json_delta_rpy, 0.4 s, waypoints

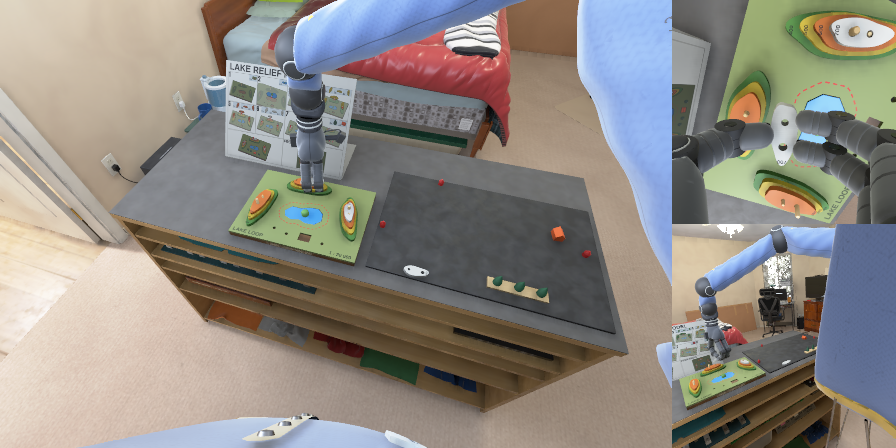R 751 201 103, 0 0 -100, -98 -21 0, 18, tips 0 -21 159, 15 19 160, -15 19 160. Base. Camera 133 14 717, 61 12 -78, 20 -98 0

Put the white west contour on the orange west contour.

{"arm": {"position": {"x": -20.7, "y": 61.1, "z": 0.1}, "rotation": {"roll": 0.3, "pitch": -0.1, "yaw": 25.9}, "grip": 0.02, "thumb": {"thumb_x": 0.0, "thumb_y": 5.0, "thumb_z": -2.5}, "index": {"index_x": 0.0, "index_y": -4.7, "index_z": -1.9}, "middle": {"middle_x": 0.0, "middle_y": -4.7, "middle_z": -2.0}}}
